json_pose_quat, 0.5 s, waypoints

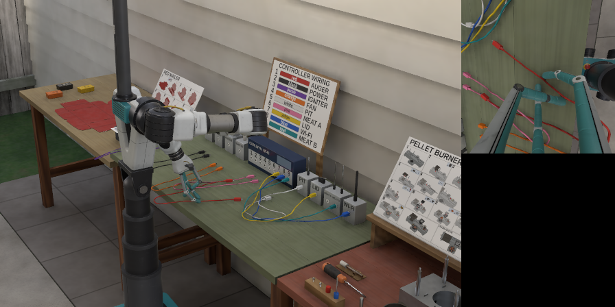R 271 -13 16, 38 -18 -91, -81 40 -42, 46, tips 0 53 154, 16 9 199, -15 9 199. Base. Camera -908 -2318 1330, 46 80 -40, 87 -50 0
{"arm": {"position": [0.271, -0.013, 0.016], "rotation": [0.114, -0.516, 0.829, -0.183], "gripper": 0.046, "thumb": [0.000, 0.053, 0.154], "index": [0.016, 0.009, 0.199], "middle": [-0.015, 0.009, 0.199]}, "base": [0.000, 0.000, 0.000]}

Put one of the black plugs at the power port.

{"arm": {"position": [0.267, -0.011, 0.054]}}
